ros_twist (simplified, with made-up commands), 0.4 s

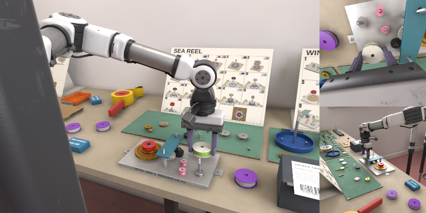R 621 -233 36, 0 0 -100, 12 99 0, 55. Base. Camera 44 -266 411, 89 24 -38, 24 -97 -5

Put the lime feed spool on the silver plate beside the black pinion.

twist: {linear: {x: 0.000, y: 0.000, z: -0.026}, angular: {x: 0.00, y: 0.00, z: 0.00}}
gripper: {position: 0.045}
cmd_vel: {linear: {x: 0.000, y: 0.000}, angular: {z: 0.000}}
